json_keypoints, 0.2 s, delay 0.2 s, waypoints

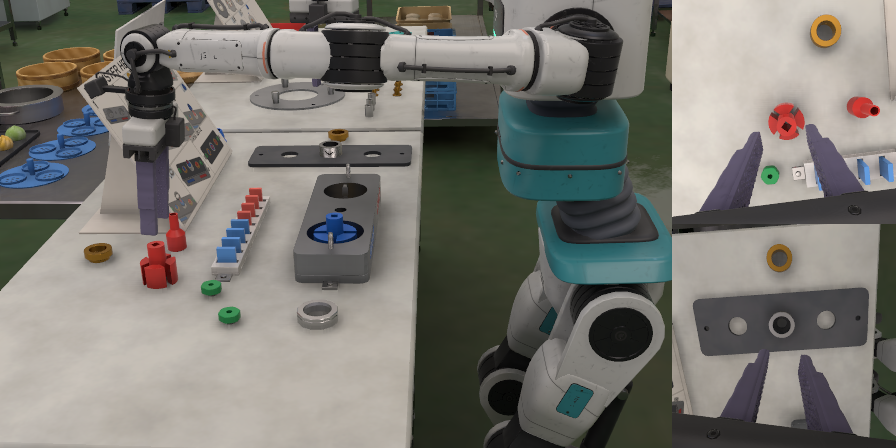R 461 -300 173, 0 0 -100, -98 22 0, 35. L 667 247 109, 10 0 -100, 1 -100 0, 51. Base. Camera 249 1441 633, 11 -91 -41, -99 -10 -4
{"right": {"points": [460.8, -300.3, 292.8, 487.7, -306.3, 172.8, 434.0, -294.4, 172.8]}, "left": {"points": [655.0, 247.6, 228.2, 666.8, 211.4, 108.9, 666.3, 282.9, 108.6]}, "base": [0.0, 0.0, 0.000]}

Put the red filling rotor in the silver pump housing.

{"right": {"points": [461.7, -299.9, 293.0, 488.4, -305.6, 172.9, 434.7, -293.7, 173.0]}, "left": {"points": [661.5, 245.6, 226.8, 672.9, 209.9, 107.3, 672.3, 281.4, 107.3]}, "base": [0.0, 0.1, 0.000]}
